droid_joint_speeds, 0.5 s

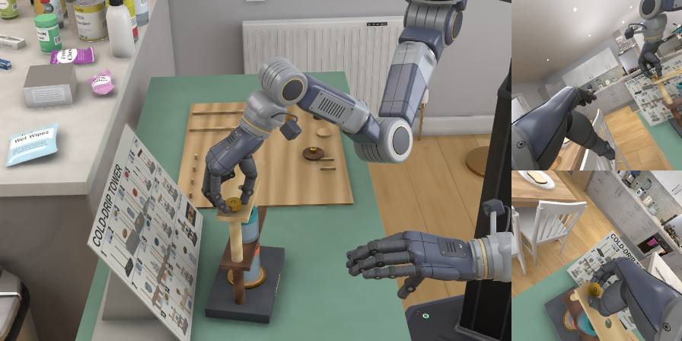R joints 2 61 22 70 -30 -92 10, 632 -380 273, -2 4 -100, 77 -64 -4, 22, tips 15 29 124, 24 66 125, 6 65 125, -10 41 58, -22 41 52. L joints 5 63 -36 39 106 -47 -67, 712 -67 289, 26 -68 -69, -43 56 -71, 96, tips 15 12 123, 21 -106 124, 4 -106 125, -13 -107 122, -28 -104 102. Torso joints 621. Base. Camera 1501 203 1013, -72 -44 -54, -50 86 -3

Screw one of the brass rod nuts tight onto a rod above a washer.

[-0.06, 0.43, -0.04, -0.96, -0.84, -0.41, 1.98, 0.93, -0.001, -0.004, 0.002, 0.002, 0.004, 0.002, 0.000, 0.002, 0.001, 0.000, 0.004, -0.003, 0.000, 0.001, -0.002, 0.00, 0.00, 0.00, 0.00, 0.00, 0.00, 0.00, 0.00, 0.000, 0.000, 0.000, 0.000, 0.000, 0.000, 0.000, 0.000, 0.000, 0.000, 0.000, 0.000, 0.000, 0.000, 0.000, 0.000, 0.000, 0.000, 0.000]
